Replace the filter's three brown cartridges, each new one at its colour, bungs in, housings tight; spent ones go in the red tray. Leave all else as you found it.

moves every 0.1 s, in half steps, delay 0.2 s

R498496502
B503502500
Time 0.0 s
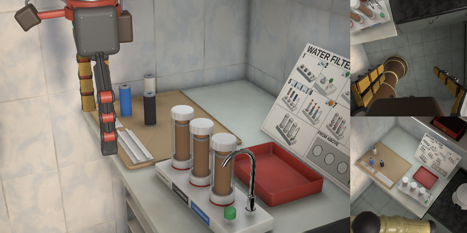C525 R474576398499600500526500403132e403435427

B510509500
R498498504 B519516500
B526521500
B528523500
B526521500
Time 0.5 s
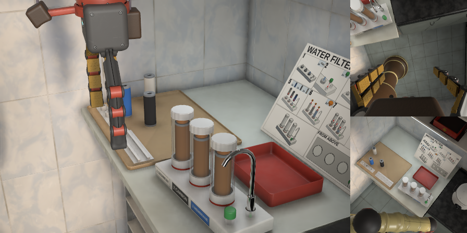C525 R477576403500600500526501403132e406435431

B519516500
B509508500
hold
hold
hold
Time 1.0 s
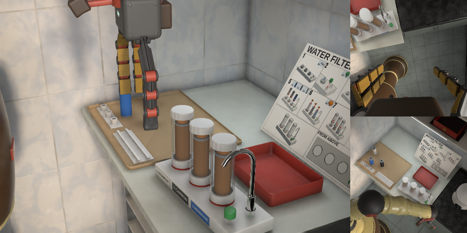C525 R485576415499600500526500403132e414434443

hold
hold
hold
hold
hold
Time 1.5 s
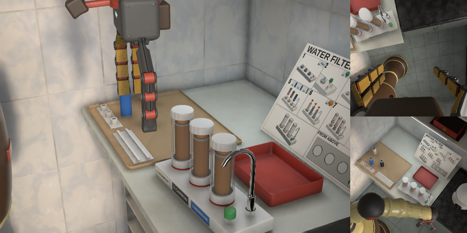C525 R486576414499600500526500403132e415435443

hold
R501502520500520500460
R507510545500542498460
R509516571500554498460
R512520589500556500500
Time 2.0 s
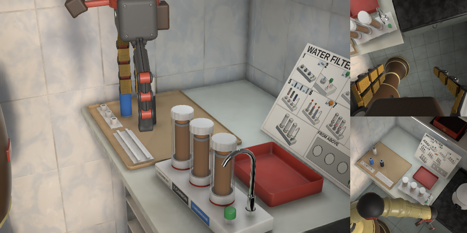C525 R485577416499600500515500401132e414435443

R514522599500560500500
R514524599502562498460
R512526599502566498460
R512526599502568498460
R514524599502570498461
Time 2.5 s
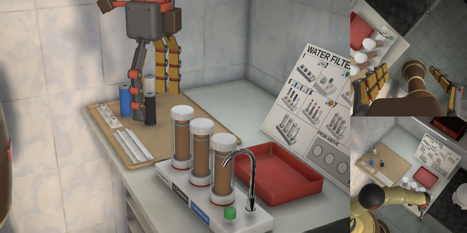C525 R490584440500600499460499408111e419436452

R514524599504570498500
R514526599504572498500
R514526599502574500500
R514524599502572500500
R514524597502572498500
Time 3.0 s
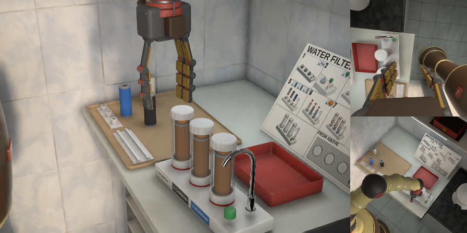C525 R494591467500600499412499453068e426441463

R516524597502572498500
R516524597504570498500
R516524597504568498500
R514524595502566498500
R514526593502562500500
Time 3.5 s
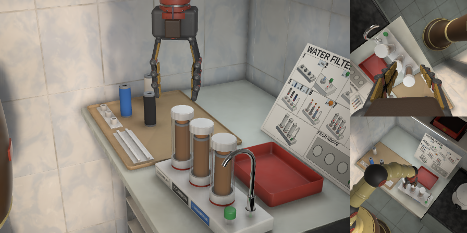C525 R499599494500600499402500518068e433447477

R513530585502558500500
R510532561502554498500
R506530534502548498500
R501516512502530498500
hold
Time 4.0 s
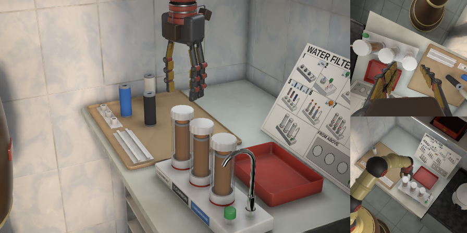C525 R503608516499600499426500567068e440456490

hold
hold
hold
hold
hold
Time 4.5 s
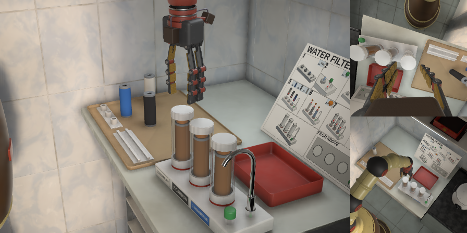C525 R503609516500600499432500573068e441458492

R498494496
hold
hold
hold
hold
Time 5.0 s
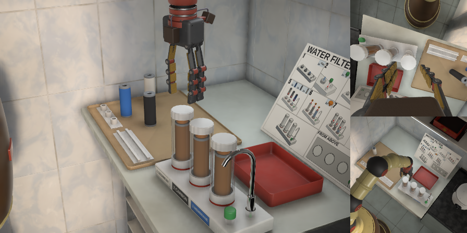C525 R503609516500600499432500573068e441458491

R494512494
R491530491
R491546491
R496550496
R498544498
R496530498
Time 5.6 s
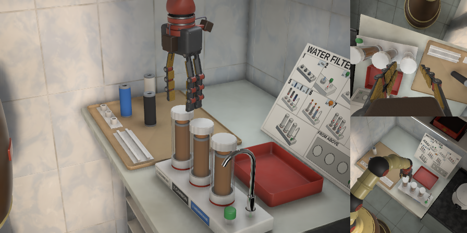C525 R502615515500600499432500573068e443461492

R498512498
hold
R498496496
hold
hold
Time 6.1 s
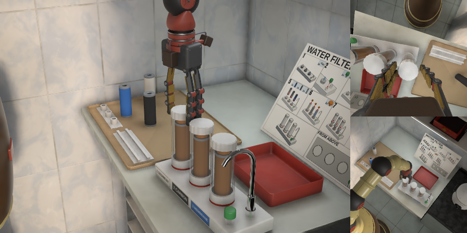C525 R502622516500600499432500573068e446466493

hold
R498496498502496500460
R498496498502490500460
R498496498500480500460
R498496498500464500500
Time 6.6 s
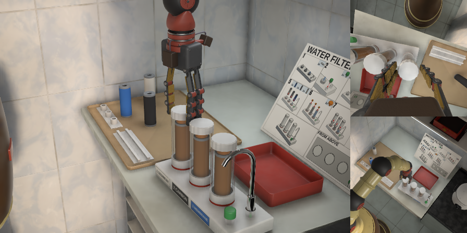C525 R502622515500600500430500571068e446466493

R498496498500430500500
R498496496500398500460
R498496496500384500460
R498496498500382500490
R496496498500382500490
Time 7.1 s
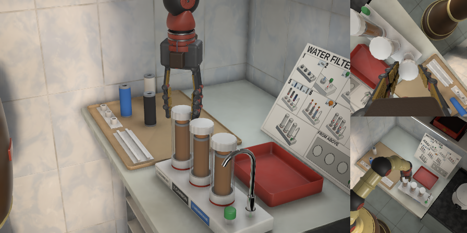C525 R502622515500600500401500517055e446466493

R496496498500382500490
R496496498500380500500
R496496498500380500500
R496496496500382500500
R496496496500382500500
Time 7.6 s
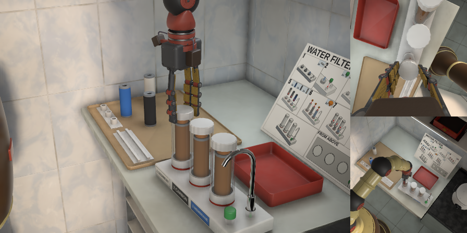C525 R502622515500600500441500419054e446466493

R496496496500382500500
R496496496500380500500
R498496496500380500500
R498496496500382500500
R498496496500382500500
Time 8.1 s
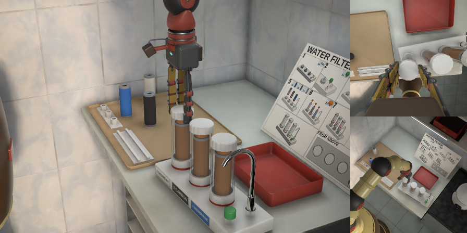C525 R502622515500600500546500411054e446466493

R498496496500382500500
R498496498500382498500
R498496498500380498500
R498496498500380498500
R498496498500382498500
